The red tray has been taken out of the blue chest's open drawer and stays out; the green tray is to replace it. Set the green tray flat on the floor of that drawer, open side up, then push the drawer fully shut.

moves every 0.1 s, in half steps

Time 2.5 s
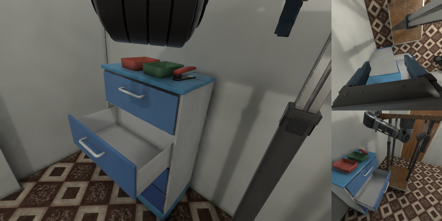C527 R578495362500600499438499421094e498453398

R501498498
R497500503500496500500
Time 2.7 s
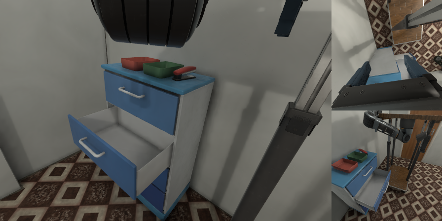C527 R578495362500600499439499421094e498453398

R489502511500490500494
R478504525502482499500
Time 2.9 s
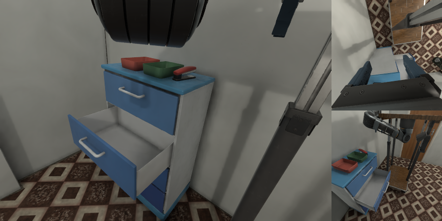C527 R577496364500600499442499418088e496453398

R466508536502474501495
R461510546502468501500
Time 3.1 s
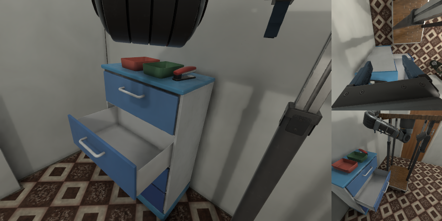C527 R573497369500600500452500413083e491453398

R457512549502466501496
R456512550502464499500
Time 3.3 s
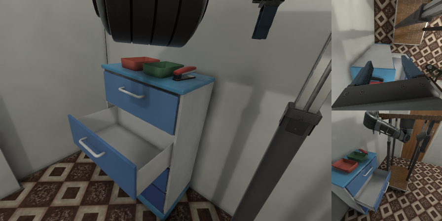C527 R568499375500600501463500407079e485453398

R456510550504464499495
R457510549504462501500
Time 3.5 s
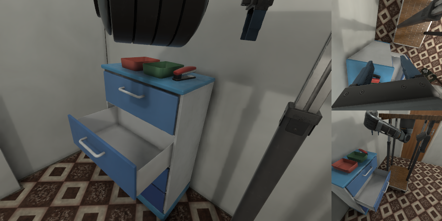C527 R563500380500600502476502403074e478454397

R459510549502462501496
R459510549502464501500
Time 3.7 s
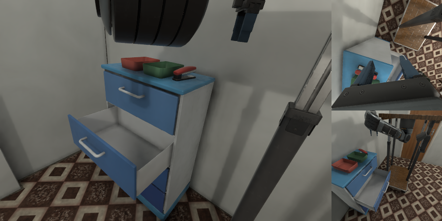C527 R559502386499600502490502400070e472453396

R457512547502464501496e452508490
R459510547504464501500e456508489
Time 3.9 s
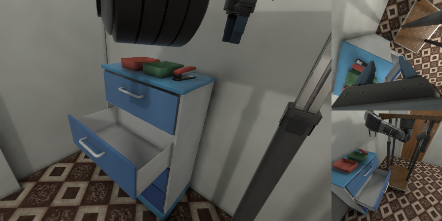C527 R554503391498600503504503400066e467454395

R457510549504462501495
R459510547502464501500
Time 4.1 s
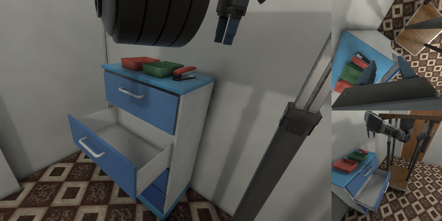C527 R549505397498600504518504402061e463455394

R459510547502464499496
R459510547504464499500
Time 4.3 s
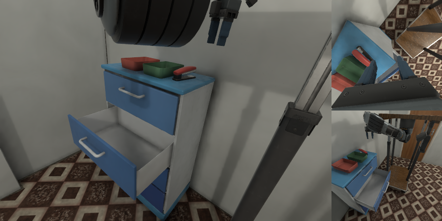C527 R545506402497600504531505405057e459455392

R457510549504462501496
R457510549502462501500
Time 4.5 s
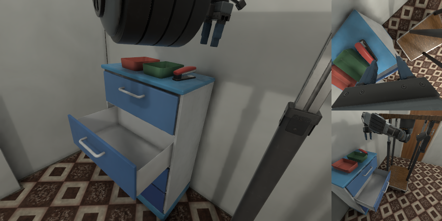C527 R540507407496600505544506410053e455455391

R457510549502464501495
R454514552504464501500
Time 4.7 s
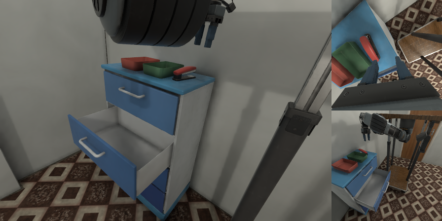C527 R535509413495600505555507417048e452455389

R451514555504464501496
R446522560502464499500
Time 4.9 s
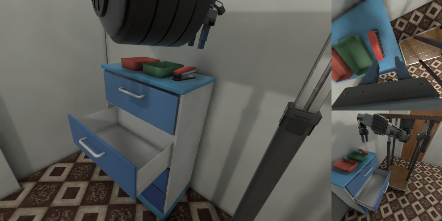C527 R530511419494600505566508425044e449456388

R440528568502466499500
R441534570504474501500
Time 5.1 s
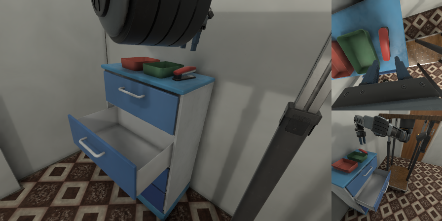C527 R523515427494600505575508434044e446458387

R445536565504482501500
R458532551502490499500
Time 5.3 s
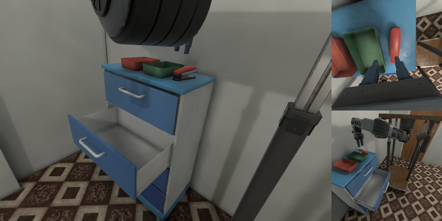C527 R518520434494600505579508439044e443460387

R470524533
R484512517502498501500
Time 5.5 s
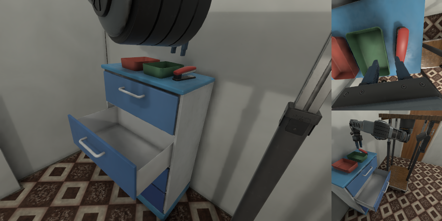C527 R515522437494600505579508439044e442463387

hold
hold
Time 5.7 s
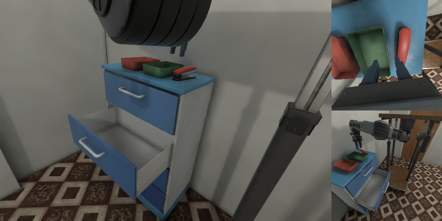C527 R514522437493600506579509440044e442463387

hold
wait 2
R503494497
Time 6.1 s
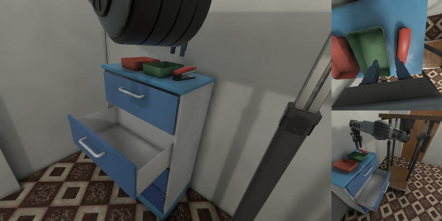C527 R515522437493600506579509440044e442463387

hold
hold
hold
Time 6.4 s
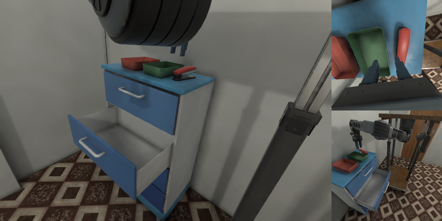C527 R515522437493600506579509440044e442462387

R501512502498502501476e497518505
R500530506
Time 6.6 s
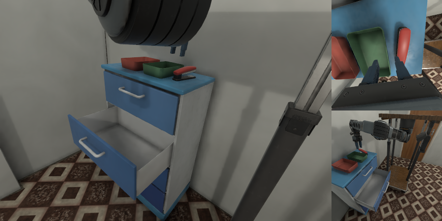C527 R515523437493600505579509439044e442464387

R498544509500502500500
R498548507500502500500
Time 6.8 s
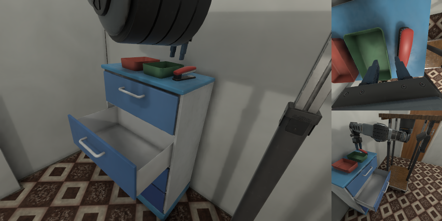C527 R515528439493600505579509439044e442467388

R499548504
R501544502
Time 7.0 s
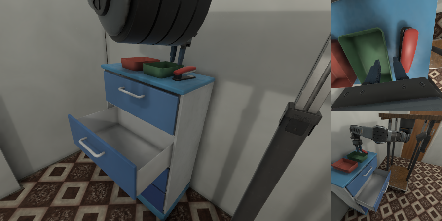C527 R514534439493600505578508438031e442470389

R500542500
R499540498
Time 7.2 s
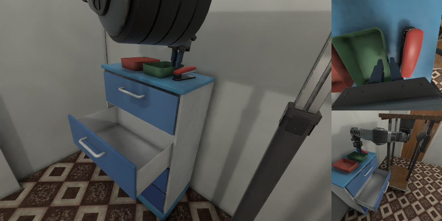C527 R514538440493600505578508438020e442473389

R499536498
R500528500
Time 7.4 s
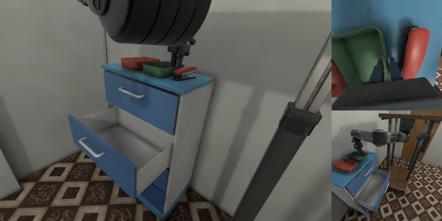C527 R514543440493600505578508438020e442475390

R500516500
hold
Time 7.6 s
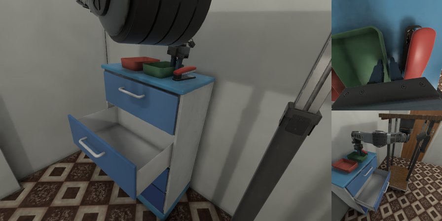C527 R514545440493600505578509438020e442476390

hold
R501496498500500500480
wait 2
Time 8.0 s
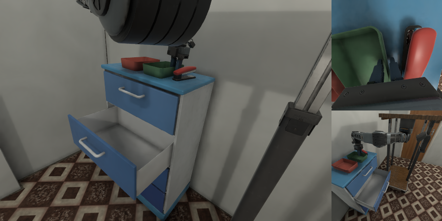C527 R514545440493600505578509438020e442476390

hold
hold
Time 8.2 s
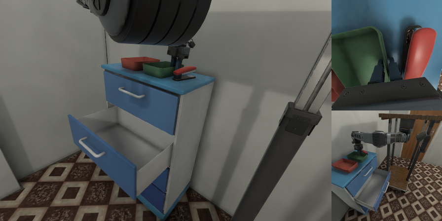C527 R514545440493600505578509438013e442476390

hold
hold
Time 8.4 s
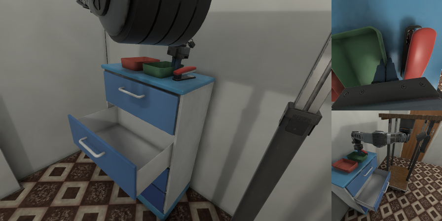C527 R514545440493600505578509438007e442476390

hold
R501494498
R501484498
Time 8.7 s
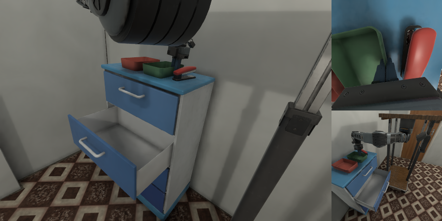C527 R514545440493600505578508438007e442476390

R501470498
R499450498
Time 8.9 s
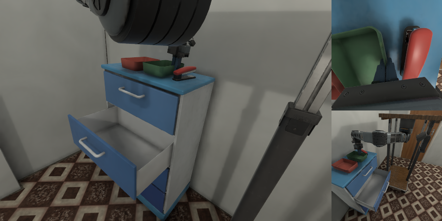C527 R514543440493600505578508438007e442475390

R499436498
R501430498
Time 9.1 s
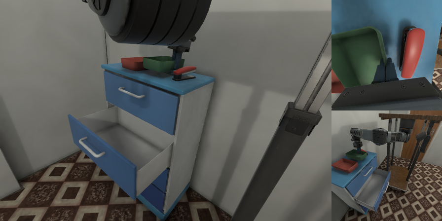C527 R514536440493600505578508438007e442471389

R501434498
R500448500
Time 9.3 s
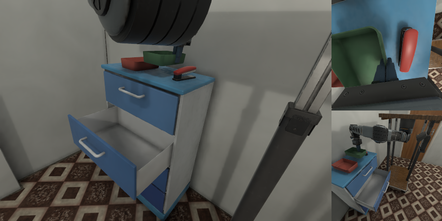C527 R514529440493600505578508438007e442467388

R500466500
R499482498
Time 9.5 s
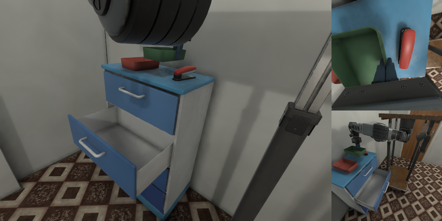C527 R514526440493600505578508438007e442466388

R501492498
hold
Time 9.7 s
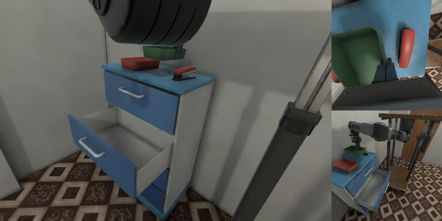C527 R514525440493600505578508438007e442465388

hold
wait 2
Re499512502
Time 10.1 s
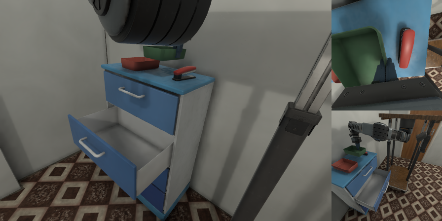C527 R514525440493600505578508438007e443465388

R501496498e495530505
Re496544509
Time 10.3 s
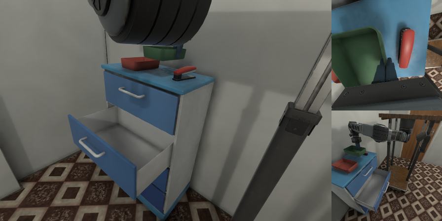C527 R514525440493600505578508438007e442468389

Re496542507
R492496492501506502500e488512495
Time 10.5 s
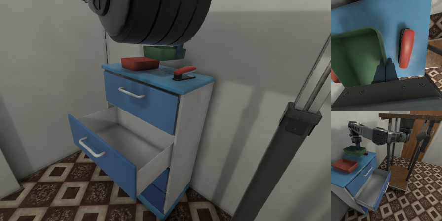C527 R514525440493600505578508438007e442473389

R479496483501512502500e474494482
R459496472500520500500e457498470
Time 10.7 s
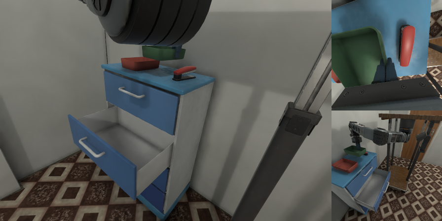C527 R512525438493600505576509435007e440472388

R444496462500528500500e438506457
R433496454500534500500e431504446
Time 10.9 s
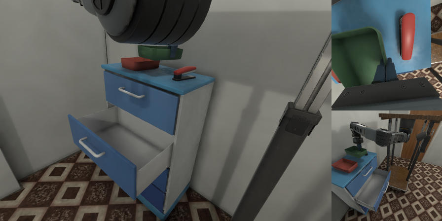C527 R506525435494600506569509428007e433473384

R432496450500538500500e432506442
R432496450500538500500
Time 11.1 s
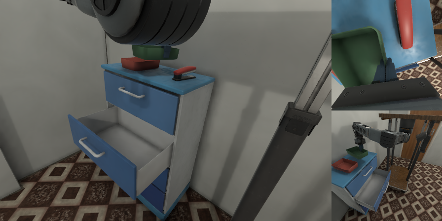C527 R499525430495600507558509419007e426473377

R433496452498538501500
R433498454499538502500
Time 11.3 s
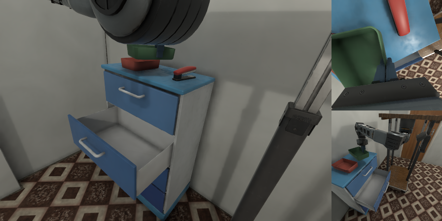C527 R491525425497600508546509411007e419474371

R434496456501538502500
R435496453500538500500
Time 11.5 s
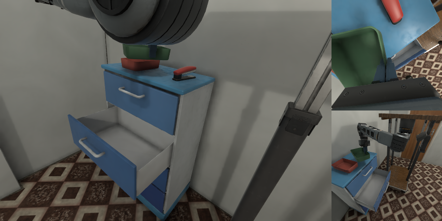C527 R484525420497600509533509406007e413476363

R435496453498538501500
R436496455498538501500
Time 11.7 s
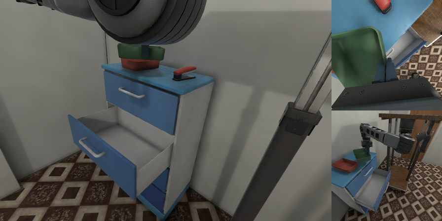C527 R477525416499600509519509402007e407477355

R436496455500538500500
R436498455500538500500
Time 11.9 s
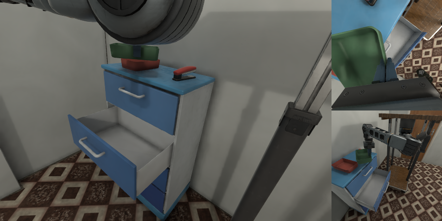C527 R470525411500600509505509401007e403479347

R436498455501538502500
R436496455501538502500e471536425
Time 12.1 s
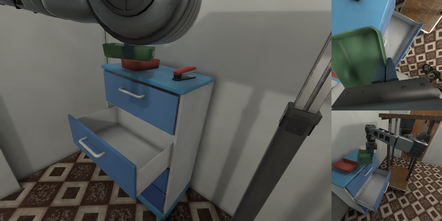C527 R463525406502600509491509401007e399482339

R435496453500538500500e478566434
R434496456500538500500e484586440
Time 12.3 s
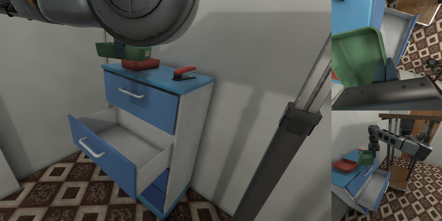C527 R455525401503600509477510403007e396488331

R434498456501538502500e492596448
R433510454499536502500e494584441
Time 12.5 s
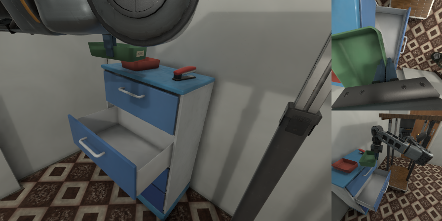C527 R448525397505599509463510408007e395499325

R433526454499536502500e499576436
R439552459499532502500e501562427
